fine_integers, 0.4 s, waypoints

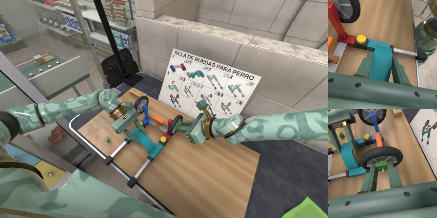R 433 74 134, 19 73 -65, 97 -25 0, 23. L 349 219 89, -18 -75 -64, -97 24 0, 39. Base. Head 22 50. Camera 134 29 598, 59 24 -77, 38 -93 0
43295,7382,13390,-19543,-15062,-8967,2308,34856,21862,8861,14589,-18571,6833,3945,0,0,0,3853,8759

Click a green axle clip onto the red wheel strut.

43194,7369,12156,-19520,-15028,-8969,1310,34850,21806,8804,14575,-18592,6811,2941,-15,2,-1,3824,8761
